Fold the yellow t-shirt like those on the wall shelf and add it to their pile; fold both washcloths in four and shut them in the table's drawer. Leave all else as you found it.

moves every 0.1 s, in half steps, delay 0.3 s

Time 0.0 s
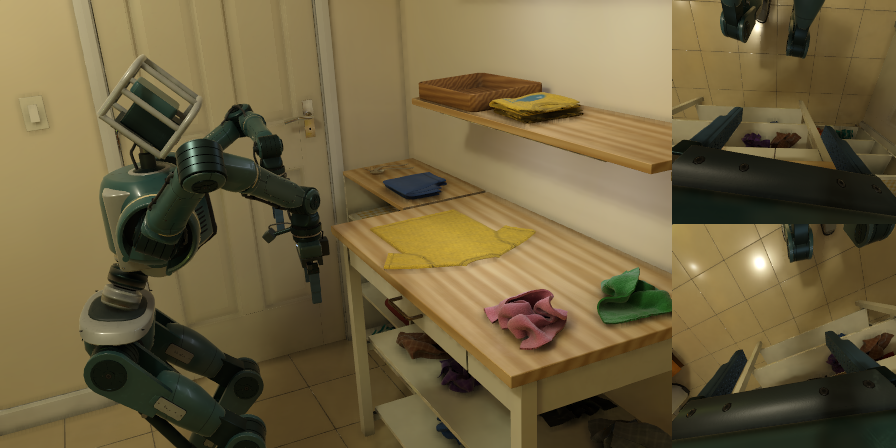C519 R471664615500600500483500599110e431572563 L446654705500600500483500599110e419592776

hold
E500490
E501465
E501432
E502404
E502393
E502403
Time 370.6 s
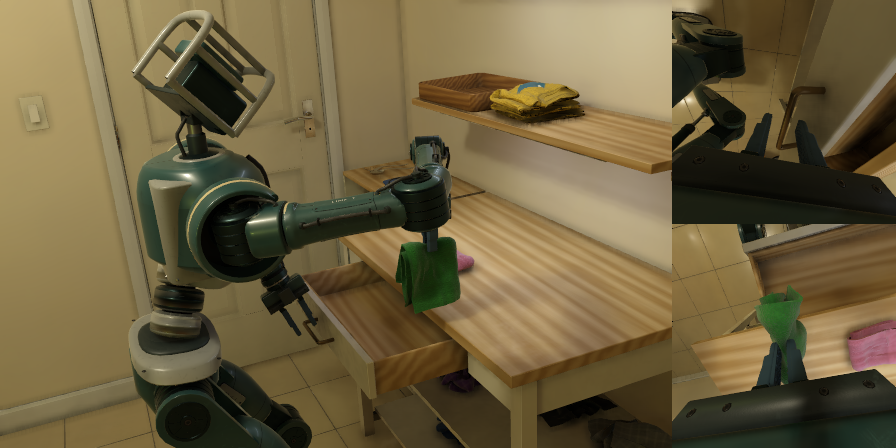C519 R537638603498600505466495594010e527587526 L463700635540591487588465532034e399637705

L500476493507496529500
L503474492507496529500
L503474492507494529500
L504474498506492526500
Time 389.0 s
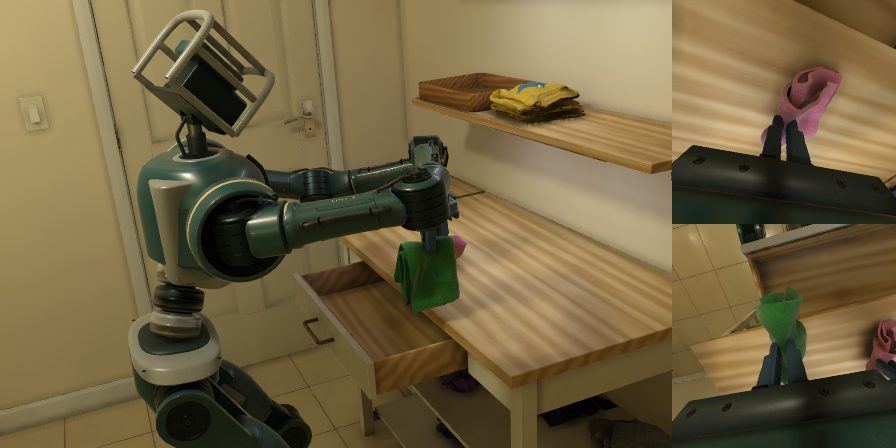C519 R536639604498600505466495594010e527587527 L552662668508599514457491590008e475621675

R485502514 L482474517498502499500
R484502516 L476478518
R482502519 L473480518499502502500
R478502521 L467480516e480496530
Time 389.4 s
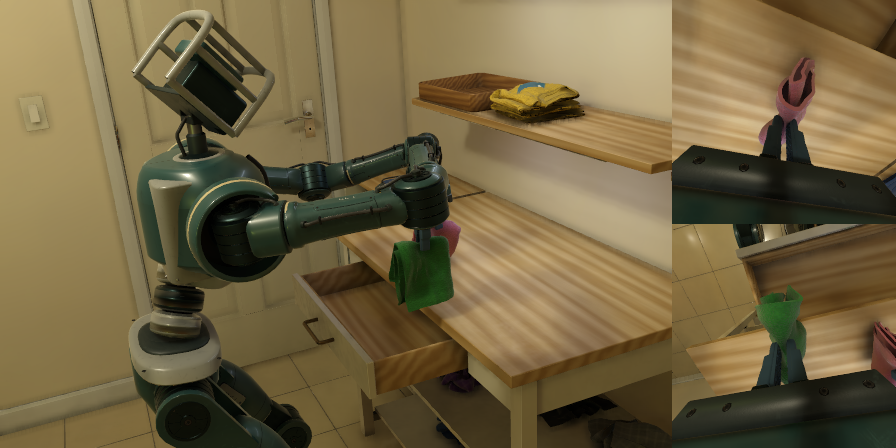C519 R534639607498600505466495594010e527587530 L550653671509599512457493590008e473618680

R477504523 L464482517e475490536
R476504525 L462482517498502503500e471486539
R478504526 L457484517e470484540
R478504526 L454488517e465488541
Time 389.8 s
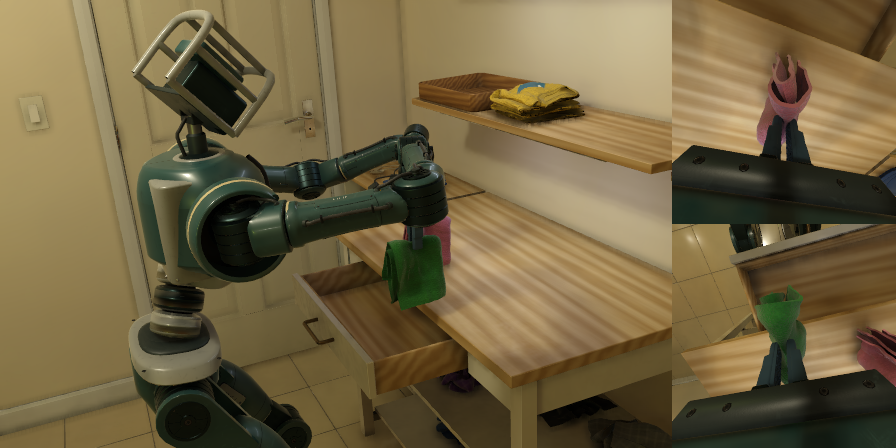C519 R530640611498600505466495594010e527587533 L544648675509599512459493591008e469618686

R476504525 L454490517501502503500e464486539
R476504525 L456492516e466482535
R478506526 L458496515498502503500e461480536
R478506526 L458500515e459480535
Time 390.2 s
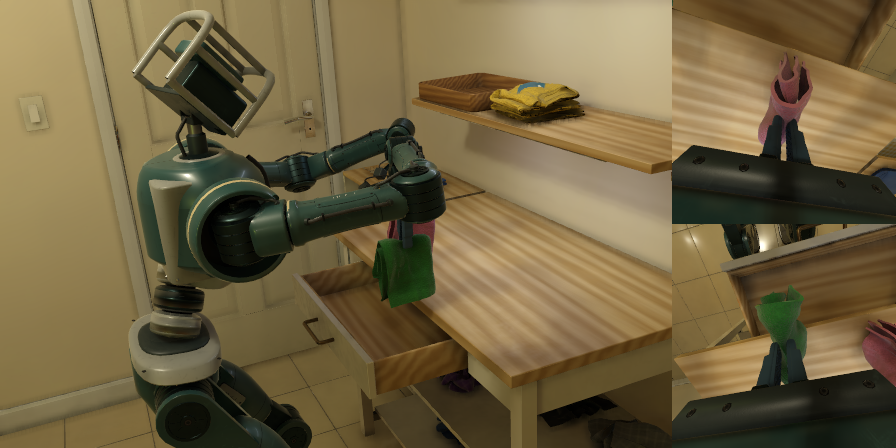C519 R525641616498600505466495594010e527588539 L535645679508599511459493591008e462615695

R479506527 L456500516499502502500e459484532
R479508527 L453502516499502502500e457482531
R478510526503500499500 L453504516499502502500e455478530
R476510528 L450504517499502502500e451478530
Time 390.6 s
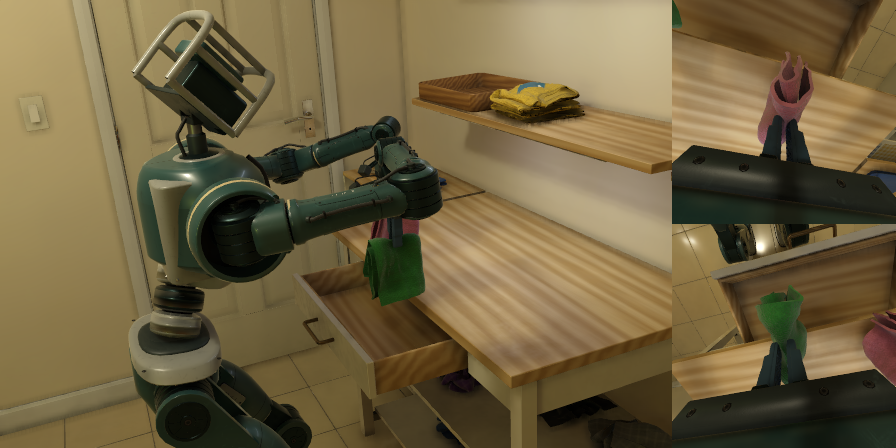C519 R519642622498600505466495594010e526588545 L525644683507599510461493592008e454611702

R478508529 L449504514499502502500
R477510530 L447504515499502502500
R478512529 L449506514499502502500
R479514527 L449506514499502502500
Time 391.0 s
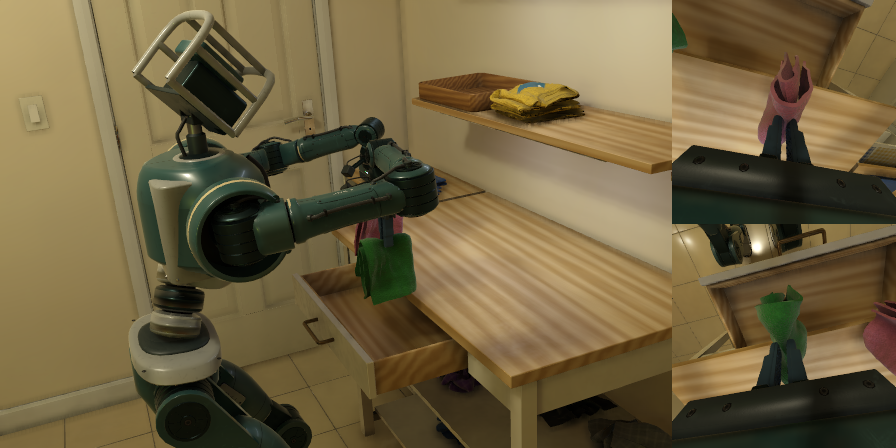C519 R515644628498600506466494594010e525589550 L515644686506599510462493592008e444607709

R479512527 L452508514499504502500
R480512525e492502523 L456508511
R482514524502500501500e492502523 L459508511501502503500
R484516523 L463508509
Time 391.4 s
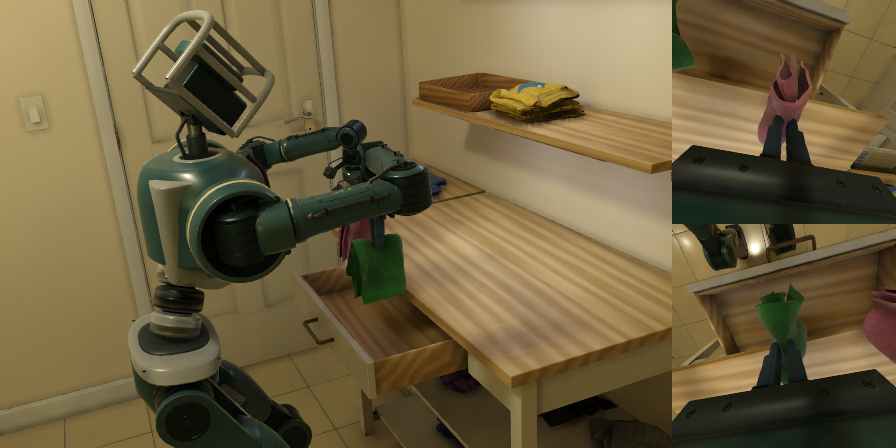C519 R510646634498600506466494594010e524590557 L503646689505599509463493593008e433607714

R487516520 L468510508498502503500
R489516517 L474512506
R489518512503500499500 L478512504
R490522510 L479518503
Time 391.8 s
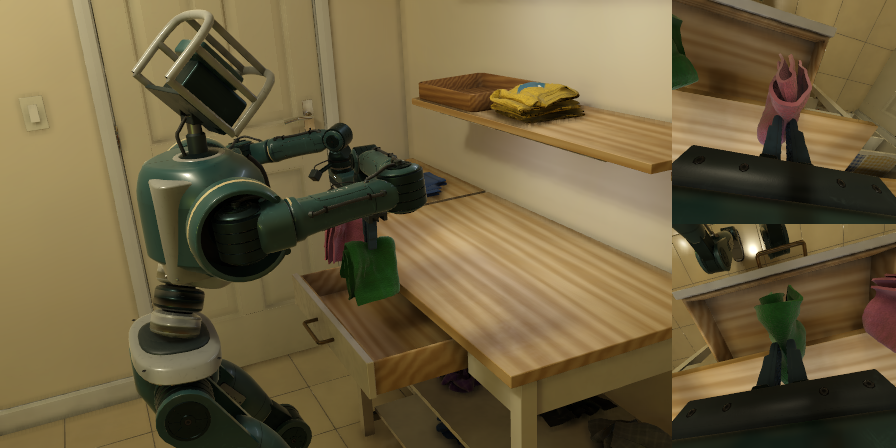C519 R506649640497600506466493594010e522591563 L494647692504599510464493593008e423606716

R492524512 L482524502502502501500
R494526513 L483530503
R492526512 L483534503
R493528510 L484536502
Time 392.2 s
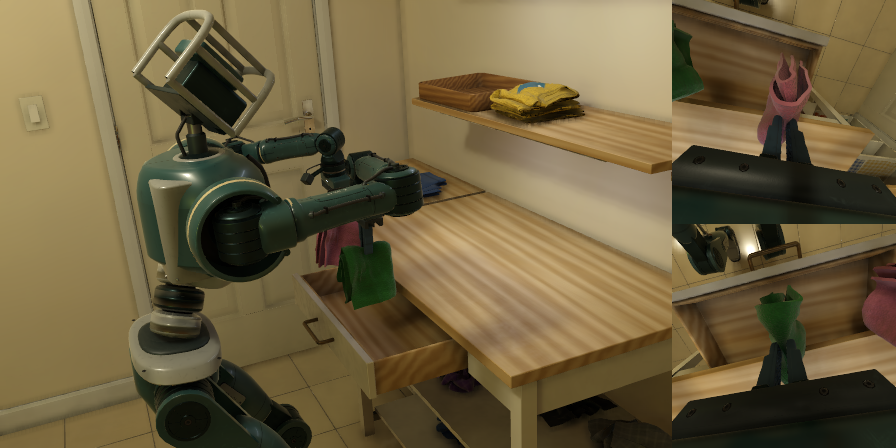C519 R503654643497600507466493594010e520594566 L489651693504600509465493593008e418606717

R494530508 L486538500
R496528507502500501500 L490536500
R494526506 L493536500
R498522503 L494532501
